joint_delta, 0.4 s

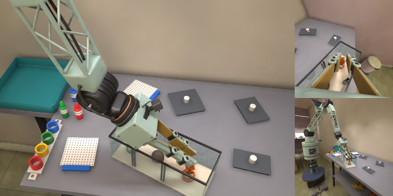R joints -23 45 119 35 -34 -18, 890 256 928, 74 -3 -68, 3 -100 8, 23. Torso joints 147. Base. Camera 830 -215 1653, -9 69 -72, 99 13 0

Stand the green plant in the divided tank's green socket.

R498427489535620350500 B500500500
